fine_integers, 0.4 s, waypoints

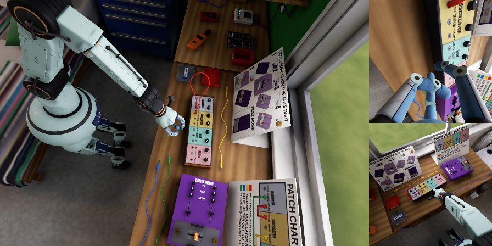R 486 -179 968, 46 -17 -87, 50 -76 41, 26, tips 0 29 102, 15 9 147, -14 9 147. Base. Camera 434 -517 1759, 10 42 -90, 99 -10 6
48600,-17941,96781,26218,8806,5642,2562,0,2851,10230,1492,866,14689,-1433,851,14680,0,0,0

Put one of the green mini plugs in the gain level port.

45782,-25274,96152,30197,4469,3980,2554,0,2846,10232,1419,862,14682,-1366,867,14724,0,-1,0
